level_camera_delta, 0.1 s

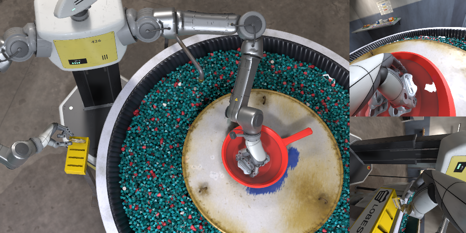R -344 1746 590, 76 65 -2, 6 -5 100, 9, tips 16 33 134, 17 68 136, 7 47 74, -11 44 67. L 362 1706 468, -26 94 -21, -64 -1 77, 43, tips 12 -10 134, 16 -92 136, 7 -47 76, -11 -44 68. Base. Camera 1885, 5 93 37, 100 -5 0

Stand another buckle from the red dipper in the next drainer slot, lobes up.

R483460500500500500501t500499500i500500500m500499504r500500503 L500486501500500500485t500494500i500505500m500500497r500500497 B500500500
